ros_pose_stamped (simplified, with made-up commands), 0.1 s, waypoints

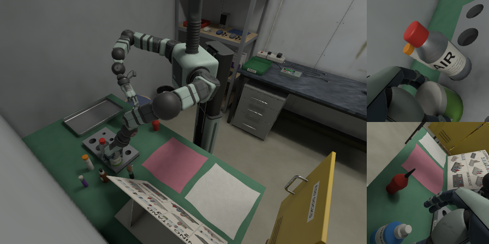R 374 -59 159, 0 0 -100, -25 97 0, 64, tips 13 1 105, 20 77 106, 5 78 105, -9 34 55. L 527 216 66, 0 0 -100, -100 0 0, 47, tips 13 -9 104, 20 -69 105, 5 -69 105, -8 -36 46. Base. Camera 435 806 801, -30 -67 -68, -93 37 4
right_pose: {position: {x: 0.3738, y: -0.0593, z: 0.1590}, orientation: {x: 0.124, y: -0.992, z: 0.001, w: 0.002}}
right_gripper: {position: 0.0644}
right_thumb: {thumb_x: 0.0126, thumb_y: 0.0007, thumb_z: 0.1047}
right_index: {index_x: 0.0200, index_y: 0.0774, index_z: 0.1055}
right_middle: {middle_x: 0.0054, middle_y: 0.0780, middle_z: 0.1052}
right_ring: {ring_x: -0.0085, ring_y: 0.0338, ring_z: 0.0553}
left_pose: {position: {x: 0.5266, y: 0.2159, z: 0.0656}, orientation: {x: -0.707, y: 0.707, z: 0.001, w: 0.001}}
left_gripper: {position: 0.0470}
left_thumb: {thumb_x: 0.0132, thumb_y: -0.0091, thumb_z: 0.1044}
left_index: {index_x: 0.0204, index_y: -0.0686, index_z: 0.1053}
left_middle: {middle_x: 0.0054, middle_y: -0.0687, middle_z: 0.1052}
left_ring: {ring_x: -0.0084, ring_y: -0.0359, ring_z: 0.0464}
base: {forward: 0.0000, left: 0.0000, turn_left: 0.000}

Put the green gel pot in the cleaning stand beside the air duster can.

right_pose: {position: {x: 0.3739, y: -0.0592, z: 0.1589}, orientation: {x: 0.123, y: -0.992, z: 0.000, w: 0.003}}
right_gripper: {position: 0.0645}
right_thumb: {thumb_x: 0.0127, thumb_y: 0.0006, thumb_z: 0.1047}
right_index: {index_x: 0.0199, index_y: 0.0776, index_z: 0.1055}
right_middle: {middle_x: 0.0054, middle_y: 0.0778, middle_z: 0.1052}
right_ring: {ring_x: -0.0085, ring_y: 0.0340, ring_z: 0.0544}
left_pose: {position: {x: 0.5268, y: 0.2163, z: 0.0598}, orientation: {x: -0.707, y: 0.707, z: 0.004, w: 0.003}}
left_gripper: {position: 0.0325}
left_thumb: {thumb_x: 0.0146, thumb_y: -0.0354, thumb_z: 0.0995}
left_index: {index_x: 0.0190, index_y: -0.0554, index_z: 0.1034}
left_middle: {middle_x: 0.0053, middle_y: -0.0555, middle_z: 0.1022}
left_ring: {ring_x: -0.0084, ring_y: -0.0355, ring_z: 0.0468}
base: {forward: 0.0006, left: -0.0006, turn_left: 0.000}
